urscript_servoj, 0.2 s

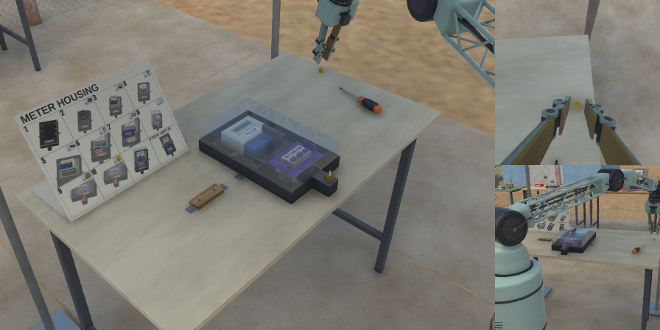R joints 29 75 31 5 61 161, 1070 -554 71, 23 -4 -97, -21 -98 -1, 33. Torso joints 158. Camera 82 963 966, 52 -58 -62, -74 -67 0
servoj([0.5108, 1.3130, 0.5389, 0.0839, 1.0699, 2.8117])
rq_move(207)
set_torso([0.158])

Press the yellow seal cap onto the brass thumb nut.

servoj([0.5104, 1.3103, 0.5737, 0.0836, 1.0258, 2.8094])
